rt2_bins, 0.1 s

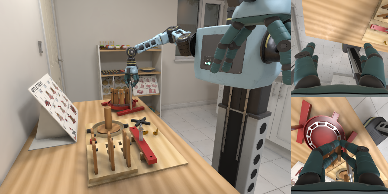R 216 -591 944, 0 1 -100, -58 81 1, 0, tips 19 -6 130, 19 7 130, -19 11 131, -19 -12 131. L 409 291 1167, 0 0 -100, 0 -100 0, 112, tips 19 66 131, 19 -66 131, -19 -66 131, -19 66 131. Base. Camera 744 470 1212, -49 -82 -28, -86 51 0

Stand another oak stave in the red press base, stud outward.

0 128 128 126 128 128 128 255 128 128 128 128 128 128 128 128 128 128 128 128 128 128 128 128 128 128 0 128 128 128 128 128 128 128 128 128 128 128 128 128 128 128
